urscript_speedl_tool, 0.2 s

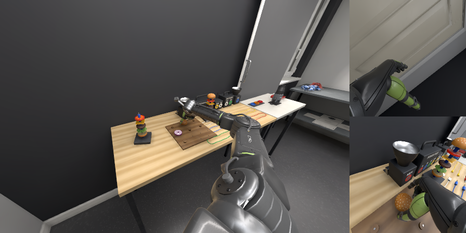R 72 468 729, -31 92 23, 56 -1 83, 52, tips 15 1 125, 15 93 126, 6 43 74, -9 40 66, -22 39 60. L -518 45 -37, -58 -12 81, 79 16 59, 96, tips 15 12 123, 21 -106 124, 4 -106 125, -13 -107 122, -28 -104 102. Base. Head -50 31. Camera 520, 0 52 85, 100 0 0

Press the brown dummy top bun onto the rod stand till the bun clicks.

speedl(in_tool([-0.008, -0.001, 0.038, 0.00, 0.00, 0.00]), a=5) # right
rq_move(130) # right
set_thumb([0.000, 0.010, 0.000]) # right
set_index([0.000, -0.008, 0.000]) # right
set_middle([0.000, 0.000, 0.000]) # right
set_ring([0.000, 0.000, 0.000]) # right
set_little([0.000, 0.000, 0.000]) # right
speedl(in_tool([0.001, 0.000, -0.002, 0.00, 0.00, 0.00]), a=5) # left
rq_move(0) # left
set_thumb([0.000, 0.000, 0.000]) # left
set_index([0.000, 0.000, 0.000]) # left
set_middle([0.000, 0.000, 0.000]) # left
set_ring([0.000, 0.000, 0.000]) # left
set_little([0.000, 0.000, 0.000]) # left
set_base([0.000, 0.000, 0.00])
set_head([0.00, 0.00])
